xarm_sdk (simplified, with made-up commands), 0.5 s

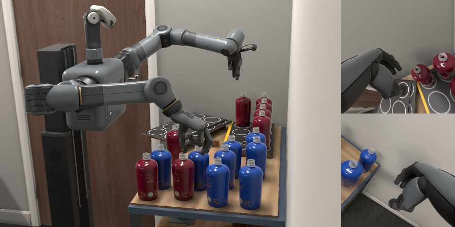R 522 -409 276, 0 0 -100, 100 0 0, 40, tips 17 18 124, 26 75 125, 6 75 124, -13 40 67. L 578 503 309, 0 -1 -100, 15 -99 0, 40, tips 17 -18 124, 26 -75 125, 6 -75 124, -13 -40 66. Base. Camera 755 -1728 803, -22 93 -29, 98 22 -3
right.set_servo_cartesian([521.8, -408.8, 275.6, 180.0, 0.2, 90.2])
right.set_gripper_position(357)
right.move_thumb(17.1, 18.2, 124.0)
right.move_index(26.1, 74.8, 124.8)
right.move_middle(5.6, 75.2, 124.3)
right.move_ring(-13.1, 40.4, 66.9)
left.set_servo_cartesian([577.6, 502.7, 308.5, 179.7, 0.2, 8.8])
left.set_gripper_position(357)
left.move_thumb(16.9, -18.3, 123.6)
left.move_index(26.1, -75.1, 124.7)
left.move_middle(5.6, -75.1, 124.2)
left.move_ring(-13.1, -40.4, 65.9)
base.move(0.0, 0.0, 0.0)

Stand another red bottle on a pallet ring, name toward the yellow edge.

right.set_servo_cartesian([521.5, -408.9, 275.3, 179.9, 0.3, 90.2])
right.move_thumb(17.2, 18.0, 124.0)
right.move_index(26.2, 75.0, 124.8)
right.move_middle(5.6, 75.6, 124.6)
right.move_ring(-13.1, 40.2, 67.4)
left.set_servo_cartesian([536.8, 423.8, 312.2, 179.3, 0.5, -37.1])
left.set_gripper_position(356)
left.move_thumb(17.3, -18.4, 123.6)
left.move_index(26.3, -74.9, 124.7)
left.move_middle(5.6, -75.1, 124.1)
left.move_ring(-13.3, -40.3, 65.9)
